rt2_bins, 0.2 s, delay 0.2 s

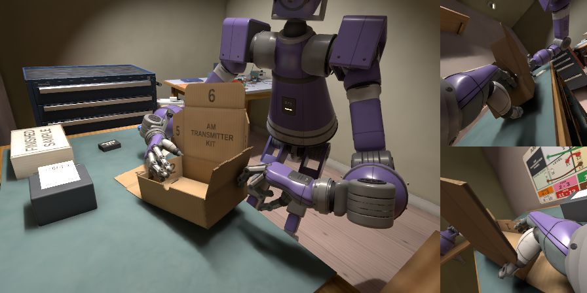R 479 -113 79, -9 91 -40, 95 20 24, 96, tips 16 -11 122, 21 106 124, 4 106 125, -12 107 121. L 484 127 95, 5 -65 -76, -5 76 -65, 52, tips 15 -19 125, 26 -87 126, 6 -83 127, -10 -40 66. Base. Camera 917 334 419, -74 -53 -41, -60 80 5

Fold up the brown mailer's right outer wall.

0 128 128 128 128 128 128 0 128 128 128 128 128 128 128 128 128 128 128 128 128 141 129 128 128 128 129 128 128 128 127 133 128 128 129 127 128 128 128 128 128 128
